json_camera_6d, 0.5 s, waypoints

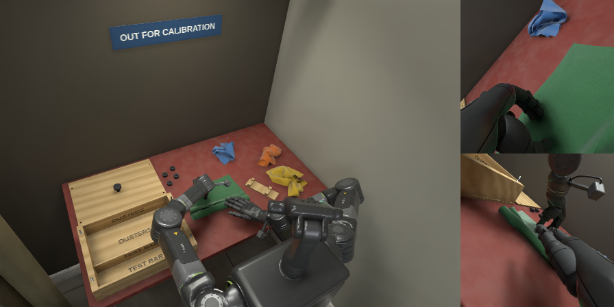R 44 304 1367, -41 50 76, -69 -71 10, 30, tips 55 103 75, 27 144 97, 4 153 102, -17 144 97, -40 123 85. L -126 195 1456, -9 71 69, 16 70 -70, 36, tips 15 -21 124, 24 -72 125, 6 -72 125, -10 -40 66, -21 -39 60. Base. Camera 2026, 9 -71 -69
{"right": {"position": [0.044, 0.304, 1.367], "rotation": [-0.594, 0.490, -0.638, -0.693, -0.714, 0.097], "gripper": 0.030, "thumb": [0.055, 0.103, 0.075], "index": [0.027, 0.144, 0.097], "middle": [0.004, 0.153, 0.102], "ring": [-0.017, 0.144, 0.097], "little": [-0.040, 0.123, 0.085]}, "left": {"position": [-0.126, 0.195, 1.456], "rotation": [0.983, -0.049, 0.176, 0.160, 0.699, -0.697], "gripper": 0.036, "thumb": [0.015, -0.021, 0.124], "index": [0.024, -0.072, 0.125], "middle": [0.006, -0.072, 0.125], "ring": [-0.010, -0.040, 0.066], "little": [-0.021, -0.039, 0.060]}, "base": [0.000, 0.000, 0.000]}

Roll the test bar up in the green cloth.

{"right": {"position": [0.044, 0.304, 1.367], "rotation": [-0.594, 0.490, -0.638, -0.693, -0.714, 0.097], "gripper": 0.031, "thumb": [0.056, 0.103, 0.074], "index": [0.026, 0.143, 0.096], "middle": [0.004, 0.153, 0.102], "ring": [-0.017, 0.144, 0.097], "little": [-0.040, 0.123, 0.084]}, "left": {"position": [-0.133, 0.185, 1.467], "rotation": [0.983, -0.049, 0.176, 0.159, 0.698, -0.698], "gripper": 0.036, "thumb": [0.015, -0.022, 0.124], "index": [0.024, -0.073, 0.125], "middle": [0.006, -0.072, 0.125], "ring": [-0.010, -0.040, 0.065], "little": [-0.021, -0.039, 0.060]}, "base": [0.000, 0.000, 0.000]}
